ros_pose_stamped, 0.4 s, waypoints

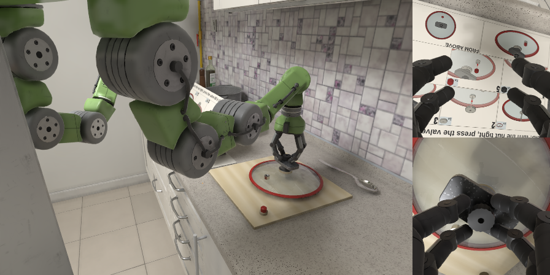R 617 -266 1003, 0 0 -100, 3 -100 0, 20, tips 19 -18 147, 18 18 146, -18 18 147, -18 -18 147. L 553 243 1133, 44 -18 -88, 36 93 0, 60, tips 18 38 146, 18 -38 146, -18 -38 146, -18 38 146. Base. Camera -212 -498 1429, 76 52 -39, 55 -84 -3
right_pose: {position: {x: 0.6166, y: -0.2664, z: 1.0029}, orientation: {x: -1.000, y: -0.015, z: -0.002, w: 0.000}}
right_gripper: {position: 0.0197}
right_thumb: {thumb_x: 0.0186, thumb_y: -0.0180, thumb_z: 0.1467}
right_index: {index_x: 0.0184, index_y: 0.0176, index_z: 0.1464}
right_middle: {middle_x: -0.0184, middle_y: 0.0177, middle_z: 0.1467}
right_ring: {ring_x: -0.0184, ring_y: -0.0178, ring_z: 0.1467}
left_pose: {position: {x: 0.5530, y: 0.2427, z: 1.1334}, orientation: {x: 0.180, y: 0.952, z: -0.047, w: 0.242}}
left_gripper: {position: 0.0596}
left_thumb: {thumb_x: 0.0184, thumb_y: 0.0381, thumb_z: 0.1464}
left_index: {index_x: 0.0184, index_y: -0.0375, index_z: 0.1463}
left_middle: {middle_x: -0.0184, middle_y: -0.0375, middle_z: 0.1463}
left_ring: {ring_x: -0.0184, ring_y: 0.0380, ring_z: 0.1462}
base: {forward: 0.0000, left: 0.0000, turn_left: 0.000}

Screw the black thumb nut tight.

right_pose: {position: {x: 0.6167, y: -0.2662, z: 1.0028}, orientation: {x: -0.997, y: -0.072, z: -0.001, w: 0.001}}
right_gripper: {position: 0.0165}
right_thumb: {thumb_x: 0.0186, thumb_y: -0.0150, thumb_z: 0.1467}
right_index: {index_x: 0.0184, index_y: 0.0156, index_z: 0.1464}
right_middle: {middle_x: -0.0184, middle_y: 0.0147, middle_z: 0.1468}
right_ring: {ring_x: -0.0184, ring_y: -0.0148, ring_z: 0.1467}
left_pose: {position: {x: 0.5532, y: 0.2424, z: 1.1338}, orientation: {x: 0.172, y: 0.954, z: -0.045, w: 0.243}}
left_gripper: {position: 0.0602}
left_thumb: {thumb_x: 0.0184, thumb_y: 0.0380, thumb_z: 0.1464}
left_ring: {ring_x: -0.0184, ring_y: 0.0383, ring_z: 0.1462}
base: {forward: -0.0003, left: -0.0004, turn_left: 0.000}
